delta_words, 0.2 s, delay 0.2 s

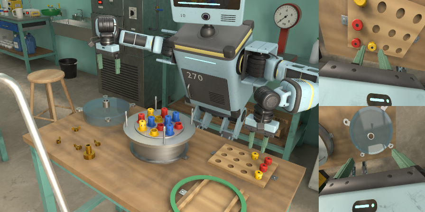R -238 426 1294, 0 100 0, -79 0 62, 110. L 383 604 899, 0 100 0, -80 0 61, 37. Base. Camera 1522, 1 43 90, 100 -1 0

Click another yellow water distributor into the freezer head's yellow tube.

R right 0 L left 1 down 8 tipaway 0 B500500500
